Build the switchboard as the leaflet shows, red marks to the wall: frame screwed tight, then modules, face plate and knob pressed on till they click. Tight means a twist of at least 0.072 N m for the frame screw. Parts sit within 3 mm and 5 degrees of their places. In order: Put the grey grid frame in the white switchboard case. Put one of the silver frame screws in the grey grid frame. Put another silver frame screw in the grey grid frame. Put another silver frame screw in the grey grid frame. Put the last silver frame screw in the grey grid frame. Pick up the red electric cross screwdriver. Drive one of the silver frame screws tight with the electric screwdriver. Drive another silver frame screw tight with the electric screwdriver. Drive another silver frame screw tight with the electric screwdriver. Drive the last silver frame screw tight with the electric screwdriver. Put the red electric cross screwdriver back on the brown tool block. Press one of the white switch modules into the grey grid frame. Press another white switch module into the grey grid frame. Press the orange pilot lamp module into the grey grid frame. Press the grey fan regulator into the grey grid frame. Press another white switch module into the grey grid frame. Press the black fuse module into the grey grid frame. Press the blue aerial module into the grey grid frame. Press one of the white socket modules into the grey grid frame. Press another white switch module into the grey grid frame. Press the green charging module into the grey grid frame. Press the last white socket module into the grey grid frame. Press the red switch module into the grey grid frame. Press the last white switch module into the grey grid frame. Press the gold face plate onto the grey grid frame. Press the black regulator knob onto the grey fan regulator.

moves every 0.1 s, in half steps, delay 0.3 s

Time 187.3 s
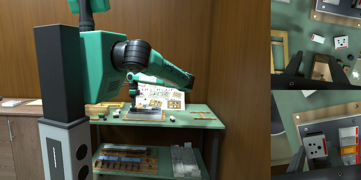C511 R494594563499600500514501599044e567541507 L461578592500600500486500401056e369514600

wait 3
R503504497
R505512497
R503518495
R499522496
R500524498
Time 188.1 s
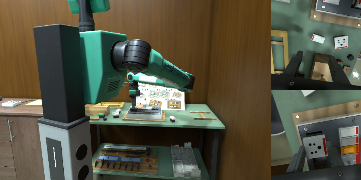C511 R494595563499600499514501599044e568542506 L461578592500600500486500401056e369514600

R500524498e496506501
R500526498
R500528498
R500522498
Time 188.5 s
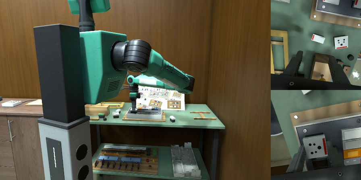C511 R494600563499600499514501599044e567544505 L461578592500600500486500401056e369514600

R500520498
R501512498
R501502498
R501500498
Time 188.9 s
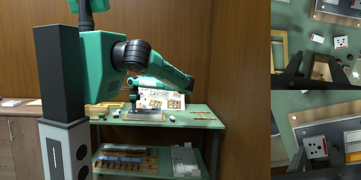C511 R494602563500600500514500599044e567544505 L461577592500600500486500401056e369514600

hold
hold
hold
R500498498500500500500
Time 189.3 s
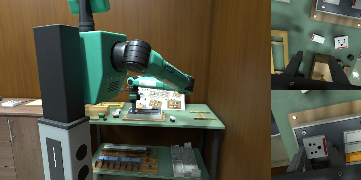C511 R494602563500600500514500599044e567544505 L461578592500600500486500401056e369514600

hold
hold
hold
R500498498500500500512
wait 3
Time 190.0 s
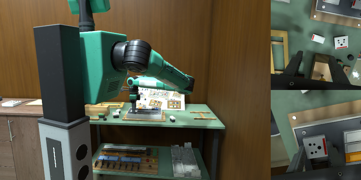C511 R494602563500600500514500599054e567544505 L461578592500600500486500401056e369514600

R501498498
R503484497
R505466497500498500500
R530462489500494500500
R563472481500490500500
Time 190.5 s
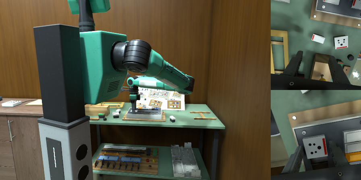C511 R495601563500600500514500599056e567544505 L461578592500600500486500401056e369514600

R592484472498486500500
R608494468500482500500
R611498467500482500500
R611500467500482500500
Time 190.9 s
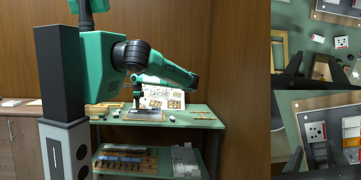C511 R506595560500600500508500600056e576539498 L461578592500600500486500401056e369514600

R609498468500482500500
R609498468500482500500
R609498468500482500500e538468425
R610500470500482498500
